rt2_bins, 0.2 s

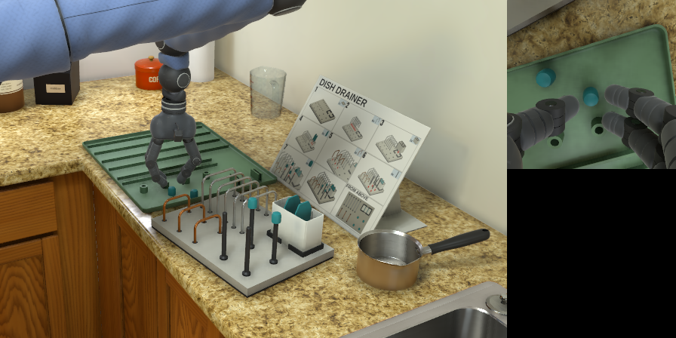R 698 -108 55, -2 2 -100, -73 68 3, 24, tips 0 -24 176, 15 22 178, -15 22 178. Base. Camera -488 -1189 839, 74 52 -43, 59 -81 4

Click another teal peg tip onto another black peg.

0 129 127 125 128 128 117 215 128 128 128 128 128 128 128 128 128 128 128 128
